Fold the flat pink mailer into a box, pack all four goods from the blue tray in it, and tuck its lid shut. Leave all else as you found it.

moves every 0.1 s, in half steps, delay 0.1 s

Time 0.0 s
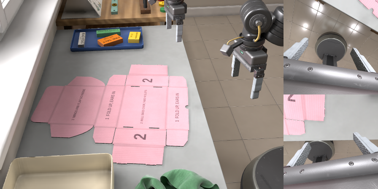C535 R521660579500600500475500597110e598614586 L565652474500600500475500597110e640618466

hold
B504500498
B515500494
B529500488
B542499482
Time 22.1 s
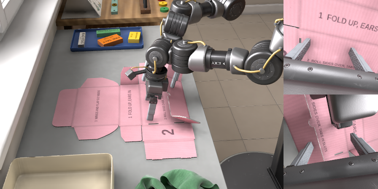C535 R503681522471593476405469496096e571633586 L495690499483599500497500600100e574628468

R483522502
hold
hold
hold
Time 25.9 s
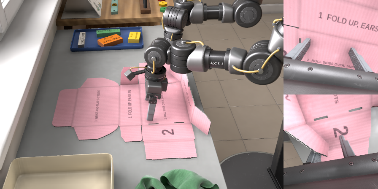C535 R513688553487598487401487496044e587636574 L495690499485599500497500600100e574628469

R452500446494500496500
R468502440492500493500
R483502435492498493500
R497504437492498493500
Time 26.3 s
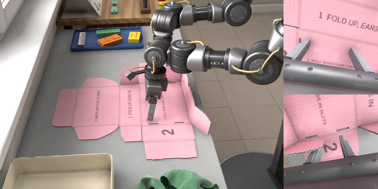C535 R505688540491598482401490496044e575634572 L495690499485599500497500600100e574628469

R511506438492500493500
R524506445492500493500
R534506456494500496500e516500487
R537504463495500498500e519504497
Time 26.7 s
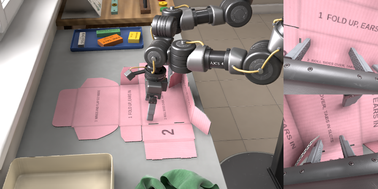C535 R510688530495597477400494496044e576633567 L495690499485599500497500600100e574628469

R540504473e521504503
R537504481e523504502
R530504489e521504498
R515502495e514502497
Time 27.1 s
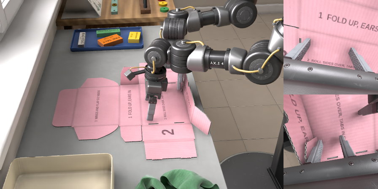C535 R516688526495597476400494496043e580634568 L495690499485599500497500600100e574628469

R493504495
R469504496
R449502497
R438498502
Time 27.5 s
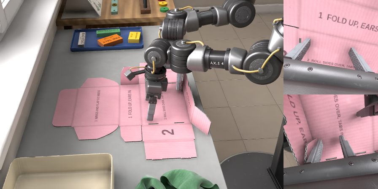C535 R512688525495597476400494496044e575633569 L495690499485599500497500600100e574628469

R438496502
R442494500 L500524496
R462496499 L500510496
R482498500500504500532 L499492489500498500460
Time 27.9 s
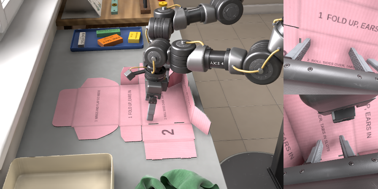C535 R502687525496597476400494496044e565630570 L495690499486599500497500600100e574628469

R495496498500524500500 L492472466499498503460
R498492496502548499500 L483456439500498504460
R501490497503562501500 L478456421501498502466
R499488498501566502500 L477468415
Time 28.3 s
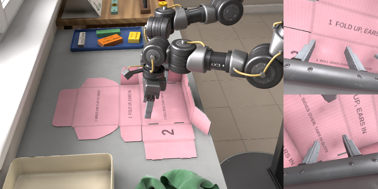C535 R501686525490597479403495523074e569632570 L492683488484599500496500600062e575629464

R495492498501564502500 L474490417504500494500
R492494497501564502524 L474510417505500488500
R490498494499564503500 L475526419507500483500
R489500492497564504500 L478534426506500481500
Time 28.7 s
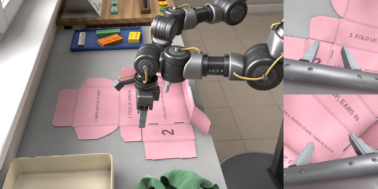C535 R500684524482597485419494559097e572633574 L488683473490599503496497600057e572628462

R487504491496564504500 L488524454504502487500
R486506489494564505500 L495510480
R486510489494564505500 L499500498500500500500
R483510488492564506500
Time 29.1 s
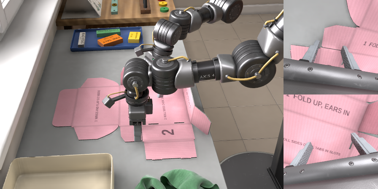C535 R497685522474596492453494588100e569633579 L486687465498600506497494600057e564624461

R483512488492562506500
R482512487492558506500
R490514489496538504500
R498516496
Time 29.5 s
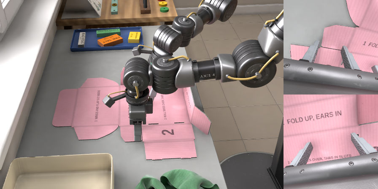C535 R494688520468595500493498600100e564631578 L486687466497600505496494600057e565624461

R503518501
R503520501500500500500
R503524501
R504528503
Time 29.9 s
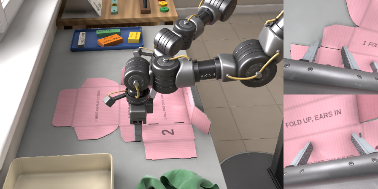C535 R494690519467594499497500600099e563630577 L486687466497600505496495600057e565624461

R504530503
hold
hold
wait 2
L495504498
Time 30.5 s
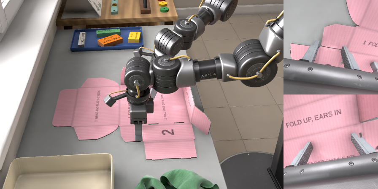C535 R494690519466594499497500600099e563630578 L486687466497600505496495600057e565624461

L493506495
hold
hold
hold
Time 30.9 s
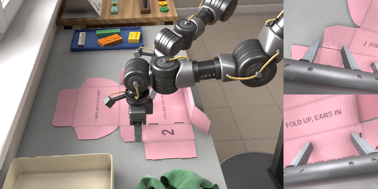C535 R494690519466594499497500600099e563630578 L486687465497600505496495600057e564624460

L496510502
L495518503
L495522503
L496522504
L496516509
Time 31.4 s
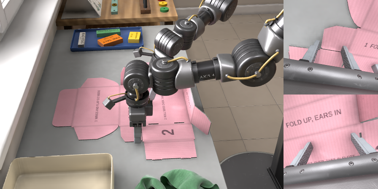C535 R494690519466594499497500600099e563630578 L486689466497600505496495600057e563624460

L496508511
L496508513
L496506511
L496498509
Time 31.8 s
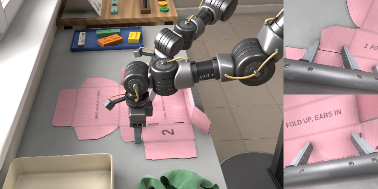C535 R494690519466594499497500600099e563630578 L485691467497600504496496600058e563623461

L496488511502500499500
L496474513
L496466518
L495462525502502499500
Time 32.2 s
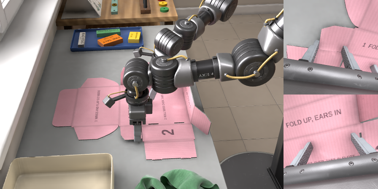C535 R494690519466594499497500600099e563630578 L485687467497600504495496600058e564624461

L495464530499502498500
L497474524
L496492511
L496520488506500499500
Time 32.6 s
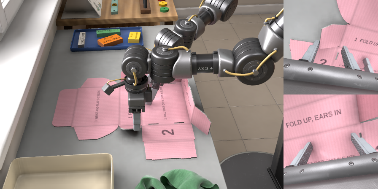C535 R494690519466594499497500600099e563630578 L485680471498600502496498600058e563623462

L496542471
L497558472
L498558483504500500500
L496538502
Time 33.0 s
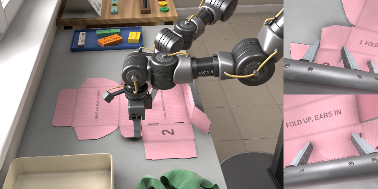C535 R494690519466594499497500600099e563630578 L485688466498600504496496600057e563623461

L496512513
L496486515
L496470515498500501500
L497462521
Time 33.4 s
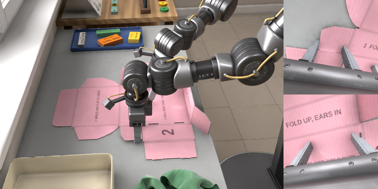C535 R494690519466594499497500600099e563630578 L485689467498600505496495600058e563623461

L497460529
L496460540500500500500
L496462554
L496472567503502501500
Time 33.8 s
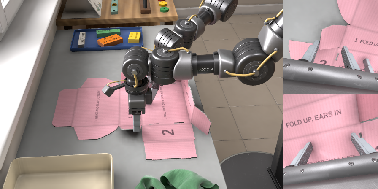C535 R494690519466594499497500600099e563630578 L485680471497600503495497600058e564624462

L494486572506502504493
L495502565
L496520554502500504500
L495534543500500504500
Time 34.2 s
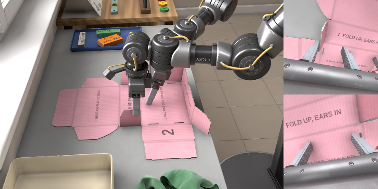C535 R494690519466594499497500600099e563630578 L485677485495600504497495600057e563623469

L496544536498500505500
L496548527
L496548522499498503493
L495542516
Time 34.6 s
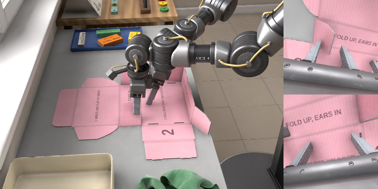C535 R494690519466594499497500600099e563630578 L485684492492600503497497600050e563622470

L496532509501500502493
L496500497
L496470488502500499500
L496452475500500496500
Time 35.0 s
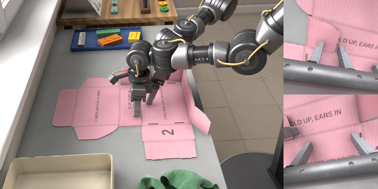C535 R494690519466594499497500600099e563630578 L485687493491600503496497600036e563622471

L496452466499500494493
L491472464499500494500
L484490463500500491493
L479502463499500489500
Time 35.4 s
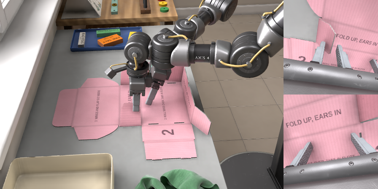C535 R494690519466594499497500600099e563630578 L484679487494600503496497600023e561622469

L478502462496500488493
L478504462495500489500
L480504465497500490500
L486504478
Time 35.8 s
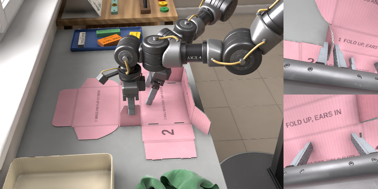C535 R494690519466594499497500600099e563630578 L481679481501600501496499600016e556618467

hold
hold
L496502500500500500494
hold
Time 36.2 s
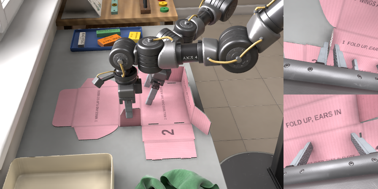C535 R494690519466594499497500600099e563630578 L480679478503600500496500600016e554617466

hold
L497504499499500498497
hold
L497504499500500500497
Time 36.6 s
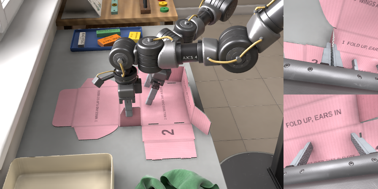C535 R494690519466594499497500600099e563630578 L480679478503600500496500600003e553616466

hold
hold
L497504499500500500504
L506498499500500504500
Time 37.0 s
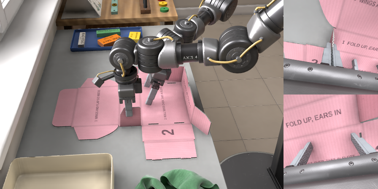C535 R494690519466594499497500600099e563630578 L480679478503600500496500600002e554617466

L515494499499500512500
L529490499500500518500
L538490499500500518500
L546492502499500521500
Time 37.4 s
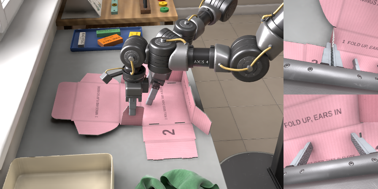C535 R494690519467594499495499600099e564630578 L484677478489599499495500600003e566625463

L548498502499502521500
L552504505499504521500
L552514505499504521504
L551526503499504521500
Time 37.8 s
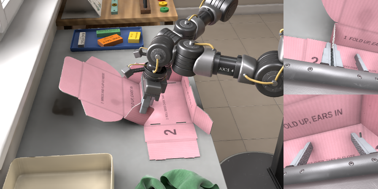C535 R495690519467594498495500600099e564631578 L492676478469595498494500600003e582632455

L551536503498504523500
L547546505498504523500
L542556503499504521500
L526556503499504512500
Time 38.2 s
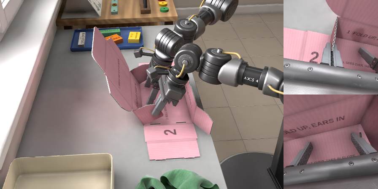C535 R495690519466594498495500600099e564630578 L500680479452588497494500600003e592634444

L513554503
L501548502
L496548502e502502513
L492548502
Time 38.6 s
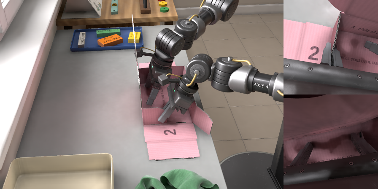C535 R495690519466594498495500600099e563630578 L504686479448585497495500600003e597634439

R500530504 L489544501500502491500
L489544501501502479500
L488538499501502466500
L488534499502502456500
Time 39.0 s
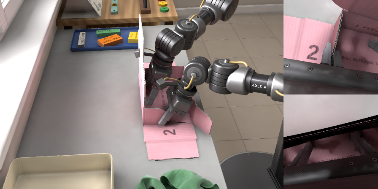C535 R495690519466594499496500600099e563630578 L504689479456590498495500600003e595635444

L488534499502502454500
L489534501502502468500
hold
hold
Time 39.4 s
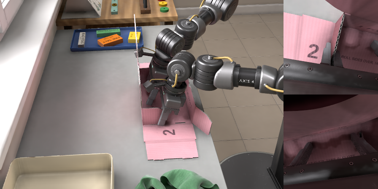C535 R495690519466594499496500600099e563630577 L504690479473596499495500600003e591635452

hold
R499512503
R503492501
R521460507503498492500
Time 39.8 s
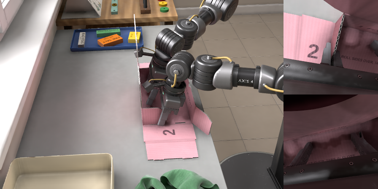C535 R495690519466594500497499600100e563630577 L504690479474596499495500600003e591635453

R487508497498500501500 L495506498500500500500
hold
R480526497
hold
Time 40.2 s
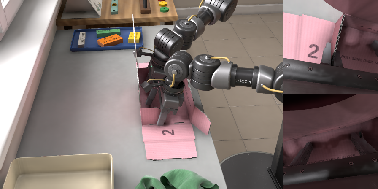C535 R494690519467594499497500600100e563630578 L503690479475597499495500600003e591635453

hold
R501502502504498498500 L499512498500500500500
R506492504505498497500 L501518497
R524464508504498494500 L501524497
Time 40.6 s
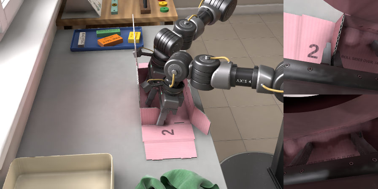C535 R494689519467594500496499600100e563630577 L503690479474597499495500600003e590635453

R543434514498498492500 L501530497499500498500
R561424518496500493500 L501532497
R570430523499500494500
R576452526500500496500
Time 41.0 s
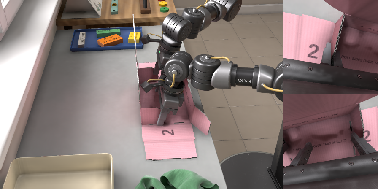C535 R506675523471596499495500600100e570633583 L503690479474597499495500600003e590634454

R576474526
R546496519
R507512505
R483520497
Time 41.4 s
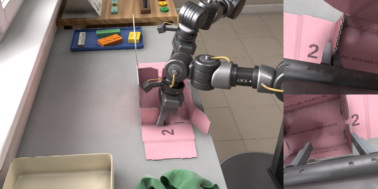C535 R516672527472596499495500600100e574634590 L503690479474597499495500600003e590635453

R478516500501500497493
R477498530498500496500
R474480565497500495500
R472478590496500493493
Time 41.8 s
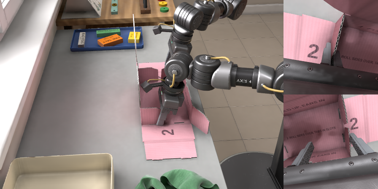C535 R513672531473596499495500600093e575634589 L503690479474597499495500600003e590635453

R469490603497500490500
R467504608497500490493
R468518606498500487500
R475546598498500483493
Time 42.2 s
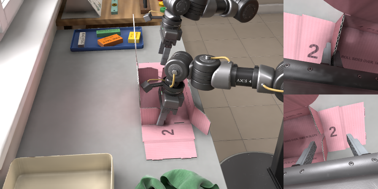C535 R508670551479598496495503600079e585636587 L503690479474597499495500600003e590635453

R481570586499500480500
R484584580500500478493
R484580571500500478500
R489552544501500484493
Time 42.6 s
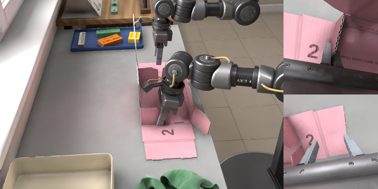C535 R505683568493600494495505600065e586636580 L503690479474597499495500600003e590635453

R495522516
hold
hold
hold
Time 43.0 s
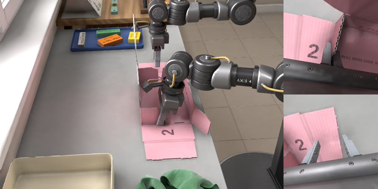C535 R504688572498600495495505600058e582636580 L503690479474597499495500600003e590634453

hold
R496504500499500498497
R493504499499500498497
hold
hold
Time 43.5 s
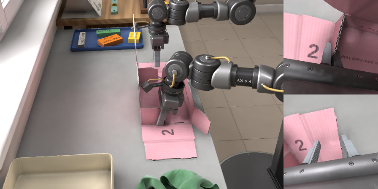C535 R504688572498600494495506600055e582636579 L503690479474597499495500600003e590635453

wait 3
R496510497
R496516496
R495520494
R495520494
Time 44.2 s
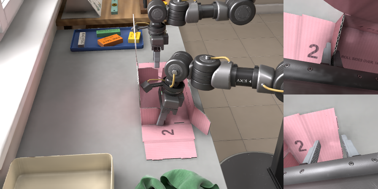C535 R504689572498600494495506600055e582636579 L503690479474597499495500600003e590635453

R495514491
R495508487
R496508484
R497506486
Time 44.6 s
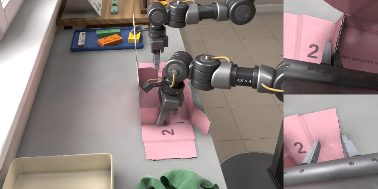C535 R504691571498600495496505600056e582635580 L503690479474597499495500600003e590634453

R496498488
R495488487
R496474484
R496466479498498501500
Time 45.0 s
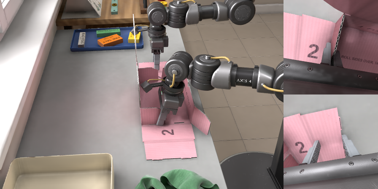C535 R504689570498600495496505600057e581636580 L503690479474597499495500600003e590635453

R497464472498500505500
R497464468496500511500
R498466461496500513500
R497468454495500516500
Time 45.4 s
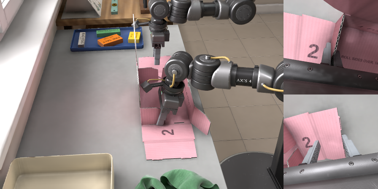C535 R504681568493600496495504600057e584636581 L503690479474597498495500600003e590634453

R497472445496500518500
R497482445495500516473
R496498484496500504500
R492514533495500494460
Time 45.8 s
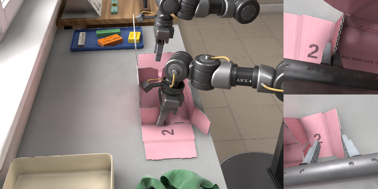C535 R504674560482598496495503600056e586636585 L503690479474597499495500600003e590634453

R490520564492500493460
R487520572489500501465
R487522572490500507500
R489530566493500508500
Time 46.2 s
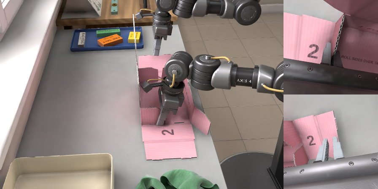C535 R503677573483598492495508600000e588636577 L503690479474597499495500600003e590635453

R490550543496500506500
R493562513
R496530479498502501500
R499486462498502501524
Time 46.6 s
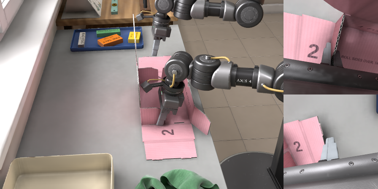C535 R502686579480597489495511599000e589636573 L503690479474597499495500600003e590635453

R498458465497502504500
R497456477498500505540
R498458474499500507500
R496454466500500509532
